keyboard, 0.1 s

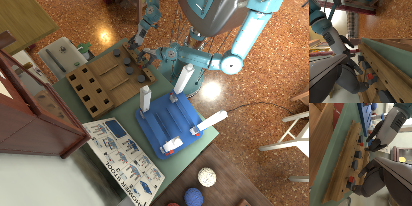R -87 888 663, -71 71 4, -6 0 -100, 16, tips 15 25 124, 15 68 125, 6 44 74. L -18 887 533, -57 71 -42, 60 0 -80, 16, tips 15 -25 124, 16 -69 126, 6 -44 74. Base. Camera 1732, 7 95 32, 100 -7 0

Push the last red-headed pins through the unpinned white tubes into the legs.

R> f5 x1 L> f5
